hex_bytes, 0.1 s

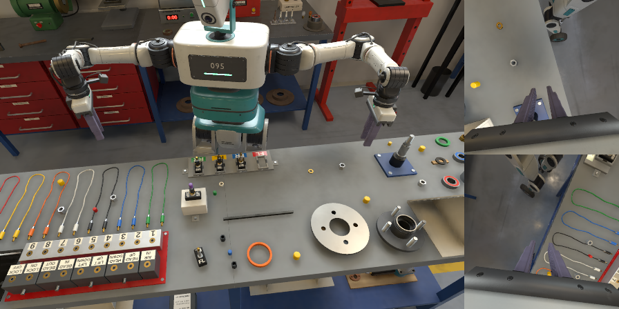R -497 655 737, 0 100 0, 33 0 -94, 34. L 475 718 738, -1 100 0, 7 0 100, 29. Base. Camera 797, -2 73 68, 100 3 0

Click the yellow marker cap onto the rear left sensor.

800800800800800800BC16ED8558157F88046DAC6F800800800
